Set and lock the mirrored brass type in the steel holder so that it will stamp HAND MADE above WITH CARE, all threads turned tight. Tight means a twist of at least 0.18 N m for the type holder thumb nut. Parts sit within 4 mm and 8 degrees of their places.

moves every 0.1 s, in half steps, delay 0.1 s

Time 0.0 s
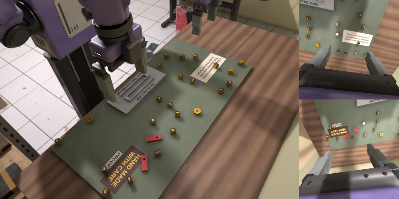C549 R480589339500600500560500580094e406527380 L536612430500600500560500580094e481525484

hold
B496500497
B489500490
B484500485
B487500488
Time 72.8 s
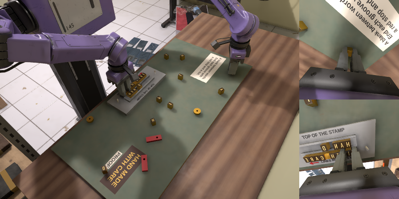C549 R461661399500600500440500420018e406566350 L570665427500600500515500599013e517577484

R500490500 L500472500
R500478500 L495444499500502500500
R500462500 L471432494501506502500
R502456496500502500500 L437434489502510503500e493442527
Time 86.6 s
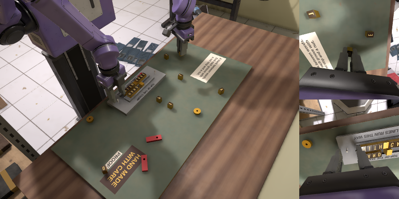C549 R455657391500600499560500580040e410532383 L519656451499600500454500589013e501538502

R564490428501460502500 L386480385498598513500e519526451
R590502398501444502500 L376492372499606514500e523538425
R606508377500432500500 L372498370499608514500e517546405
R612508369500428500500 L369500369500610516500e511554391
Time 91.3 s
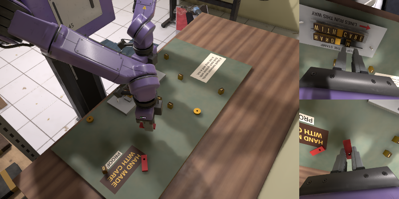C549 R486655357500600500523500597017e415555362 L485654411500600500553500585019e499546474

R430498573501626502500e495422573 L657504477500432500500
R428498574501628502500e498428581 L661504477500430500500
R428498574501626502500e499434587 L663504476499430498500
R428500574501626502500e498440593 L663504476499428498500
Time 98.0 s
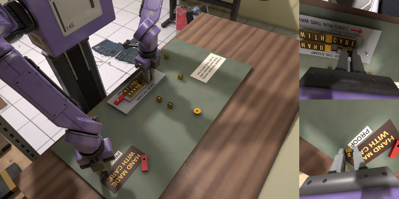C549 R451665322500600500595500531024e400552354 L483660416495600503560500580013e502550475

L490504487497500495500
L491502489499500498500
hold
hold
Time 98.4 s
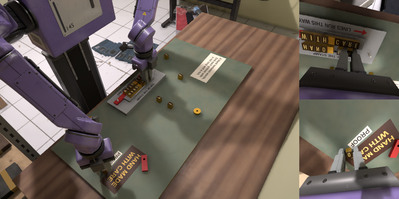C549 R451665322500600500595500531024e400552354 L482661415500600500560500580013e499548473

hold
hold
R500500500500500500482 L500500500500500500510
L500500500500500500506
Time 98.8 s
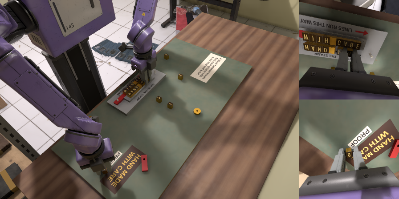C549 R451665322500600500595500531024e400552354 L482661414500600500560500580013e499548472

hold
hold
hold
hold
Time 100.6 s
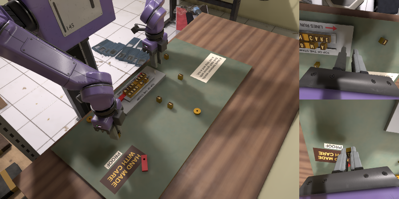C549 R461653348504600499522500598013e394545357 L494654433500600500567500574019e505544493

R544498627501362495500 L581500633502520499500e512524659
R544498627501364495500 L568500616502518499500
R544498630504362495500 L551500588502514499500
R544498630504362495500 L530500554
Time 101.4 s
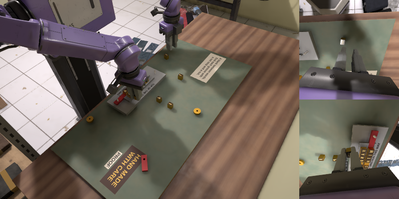C549 R475653388502600509404500529013e405555355 L509653458500600500576500565019e507548525

R540500628507362500500e584558534
R540500628507362500500e586556546
R539502622507366500500e587560555
R531508601505388501500e572550552
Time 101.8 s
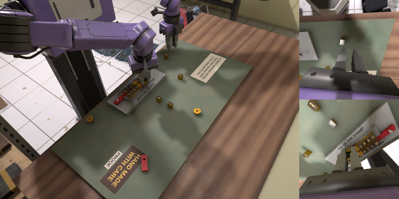C549 R482653408494599511410499456013e418564359 L509653458500600500576500565019e507548525

R522512575503414501500e555544544
R513512544503448501500e534528529
Re515516514
hold
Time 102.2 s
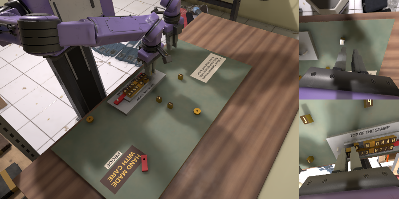C549 R485654419488599509438500421013e428571367 L509654458500600500576500565019e507548525

hold
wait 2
R500512500
R500522500499500498500
R498526501
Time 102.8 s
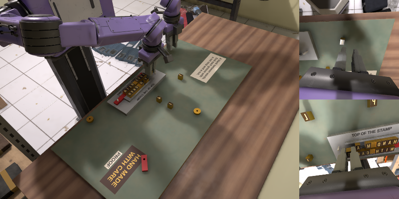C549 R485655420488599509440500420013e429572367 L509653458500600500576500565019e507548525

R500522500
R502514499
R502508496
R503506498497500495500
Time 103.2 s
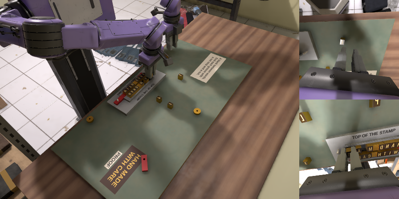C549 R486658420489599509440500420013e429574368 L509653458500600500576500565019e507548525

R500506500492500491500
R497510499487500482500
R496512498485500479500
R493510492487500482500
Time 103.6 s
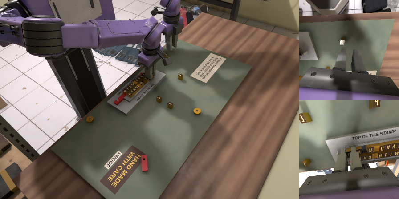C549 R486660420493600505440500420013e429573368 L509653458500600500576500565019e507548525

R490506487 L500500500
R489504486
R489502486
Re493504488
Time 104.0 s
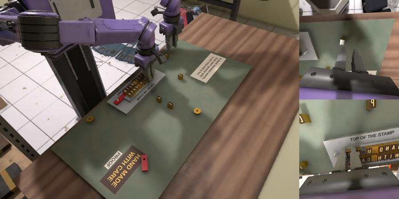C549 R484661418501600500440500420013e428570368 L509654458500600500576500565019e507548525

hold
hold
hold
hold
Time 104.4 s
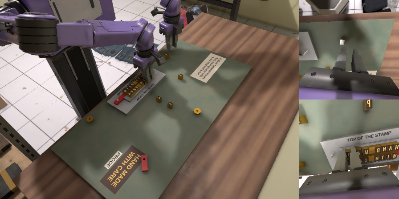C549 R483661417501600500440500420013e427570366 L509654458500600500576500565019e507548525

R500500500500500500510 L500500500500500500503
R500500500500500500505
hold
hold
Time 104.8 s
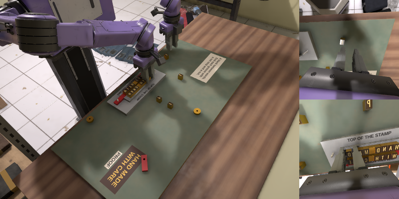C549 R483661417501600500440500420023e427570366 L509654458500600500576500565022e507548525

R500494500 L489504497
R500484500 L471514494
R500470500 L460526492
R500456500 L459536490e512504462
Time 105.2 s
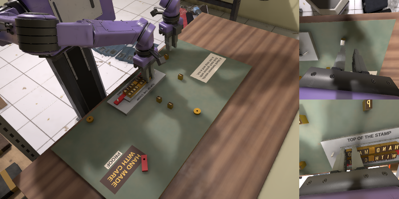C549 R483660417500600500440500420018e427570366 L508654458500600500576500565022e507548524

R500458481500504500500 L468534494
R500472446500514500500
R500488400500526500500
R498498358500538500500e440502440
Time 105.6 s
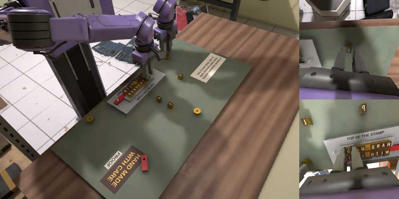C549 R484654415501600499439500421018e425566365 L502659456500600500576500565022e509548519

R498502331500546500500e429508433
R496504315500550500500e428514436 L499500498
R496506313500550500500e432514445
R495506311500550500500e440516455
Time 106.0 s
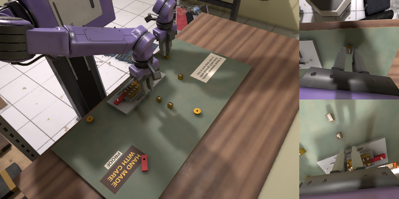C549 R483654391501600500423500436018e414567355 L502660456500600500576500565022e509548518

R498506312500550500500e449520463
R497504310500550500500e458522469
R497506310498552501500e472526477
R495508311498552501500e485530483
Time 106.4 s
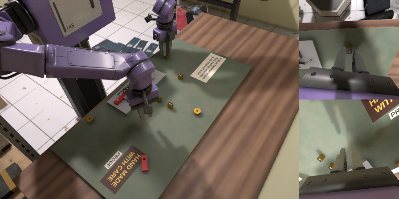C549 R483655362501600500409501460018e406570349 L502660456500600500576500565022e509548519

R497514333498546501500e497534490
R497524371500536500500
R499526417500524500500
R499520456
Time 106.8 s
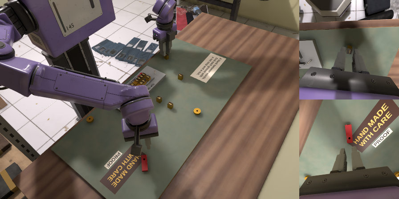C549 R482657335500600500401500484018e404575346 L502660456500600500576500565022e509548518

R500510481497506499500
hold
hold
hold
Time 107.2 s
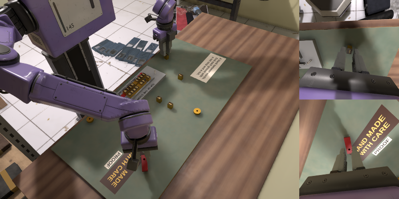C549 R482660329500600500401500490018e405577346 L502660456500600500576500565022e509548518

L500508500500498500500
L503516501500496500500
L503528501
L503532501
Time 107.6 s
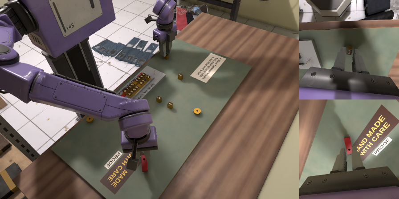C549 R482660329500600499401500490018e405577346 L502661456500600500575500566022e509549518

L500526500
hold
hold
hold
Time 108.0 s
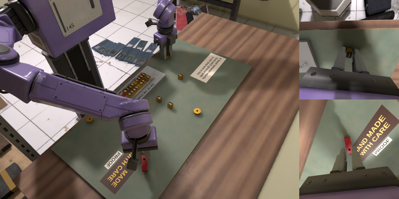C549 R482660329500600499401500490018e405577346 L502665456500600500575500566022e511550515

hold
L500500500500500500484
hold
hold
hold
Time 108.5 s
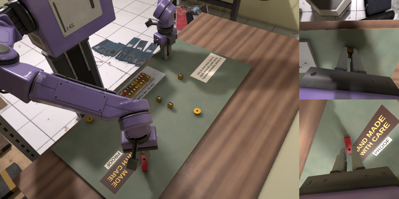C549 R482660329500600499401500490018e405577346 L502665456500600500575500566013e511550515

L500484500
L500456500
L498440497500514500500e483482538
L494444487499538498500e490494534
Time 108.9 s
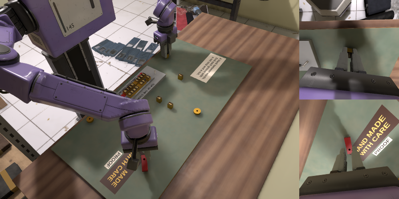C549 R482660329500600499401500490018e405577346 L503662456500600500575500566013e510549516

L490458476497570499500e502510522
L486470462496600498500e511520507
L482476450495620499500e519528496
R500500500 L478482445493630500500e522532487
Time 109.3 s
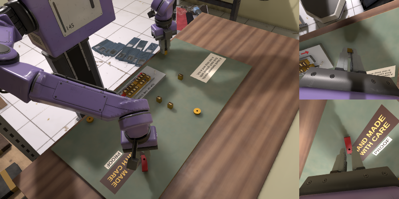C549 R482660329500600499401500490018e405577346 L501655452501600498594500534013e509549520

L476486442493632500500e525536480
L475492443492634502500e525538476
L474496441492634502500e525540468
L472498442493634504500e525540464
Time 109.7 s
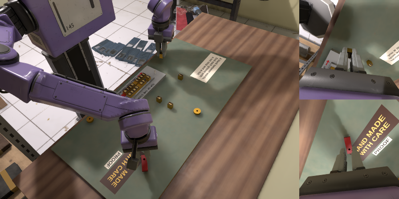C549 R482660329500600499401500490018e405577346 L497653444498600496593500464013e513554517

L474498441493634504500e523540458
L473500444494634506500e521542450
L473500444495636508500e518540445
L474500446497636507500e516540441
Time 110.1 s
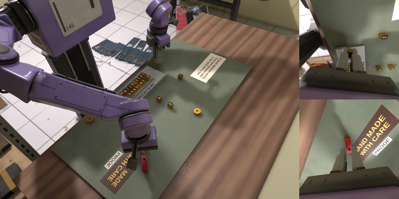C549 R482660329500600499401500490018e405577346 L493653435492600497546501411013e516560511

L474502446498636508500e512542432
L474504446500634507500e508542425
L478508452500622507500
L483510464500598507500
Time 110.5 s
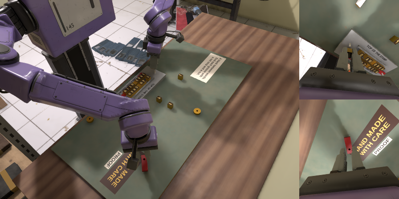C549 R482660329500600499401500490018e405577346 L489653426488599504475501403013e519567500

L488510477500568504500
L494506490499538503500
hold
hold
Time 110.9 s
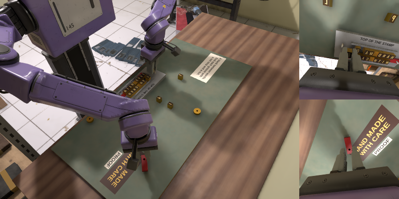C549 R482660329500600499401500490018e405577346 L487654422488599509441500419013e518571492

L500500500
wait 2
L500512500
L500524500
L500528500
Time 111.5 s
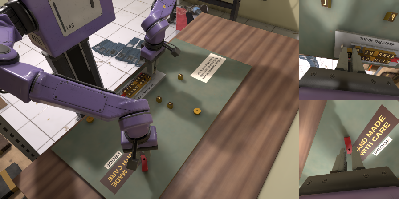C549 R482660329500600499401500490018e405577346 L487655422488599509440500420013e519571492

L500522500
L502514499
L503508498
L503506498497500495500
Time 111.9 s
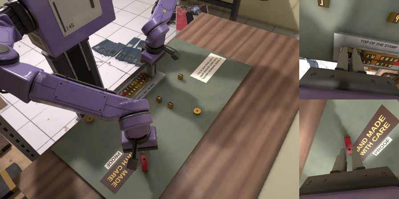C549 R482660329500600499401500490018e405577346 L487659422488599509440500420013e519573491

L502506499494500490500
L497508499487500482500
L495510499485500479500e500492507
L492510495487500482500
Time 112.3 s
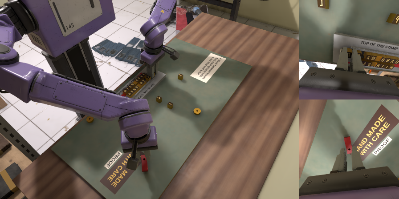C549 R482660329500600499401500490018e405577346 L487660422492600506440500420013e519572491

L492508491
L491504489
L492502491
L494500494
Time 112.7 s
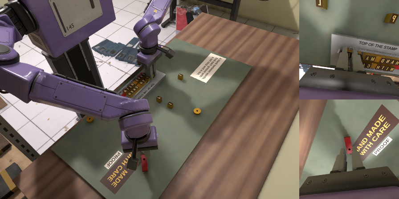C549 R482660329500600499401500490018e405577346 L486661421500600500440500420013e518572491

hold
L499500498
hold
hold
L500500500500500500510
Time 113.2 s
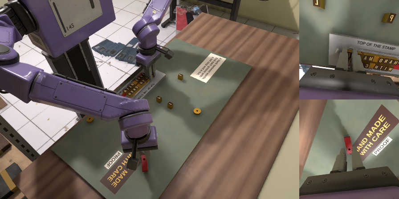C549 R482660329500600499401500490018e405577346 L486661420500600500440500420013e518572490

L500500500500500500505
hold
hold
L500496500
L500486500
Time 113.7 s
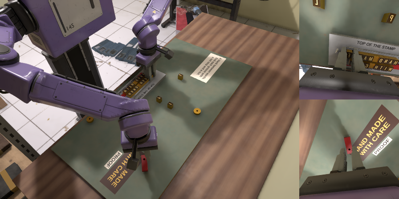C549 R482660329500600499401500490018e405577346 L486661420500600500440500420018e518572490

L501478502
L502474503
L512480521
L532488546e512498563
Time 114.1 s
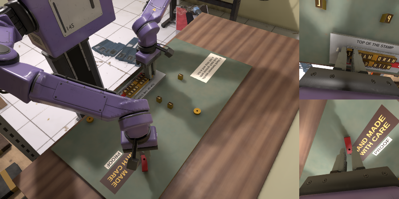C549 R482660329500600499401500490018e405577346 L486659420500600500440500420018e518570490

L541496557e514506573
L532500546
hold
hold
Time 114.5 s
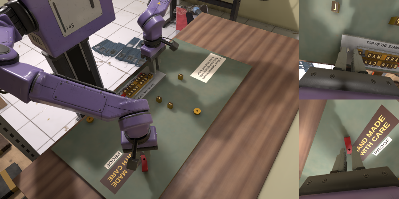C549 R482660329500600499401500490018e405577346 L491657427500600500441500420018e519571499

hold
hold
hold
R501498502500500500508 L501500502500500500522
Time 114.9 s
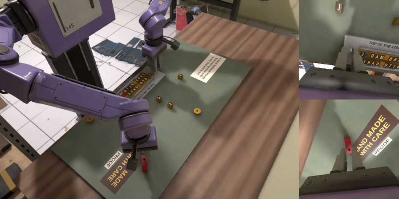C549 R482660329500600499401500490018e405577346 L491657428500600500440500420018e520571500

hold
hold
hold
R500502500 L500506500
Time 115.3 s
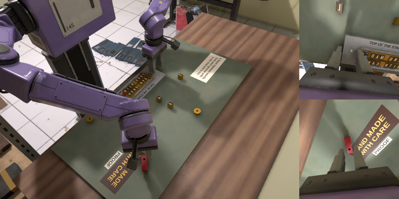C549 R482660329500600499401500490026e405577346 L492657428500600500440500420040e520571501

R499506503 L500518500
R499510503 L496524498
R499512503 L496522493
R500522500 L492514491
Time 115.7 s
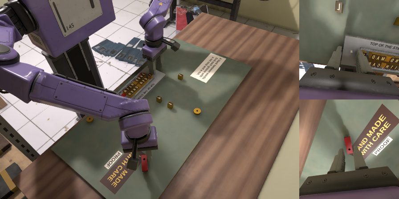C549 R482660330500600499401500490026e405577346 L491659428500600500440500420040e520572500

R500538500 L489508486
R498544501 L488504484
R498534501 L489502486
R500518500 L491500489
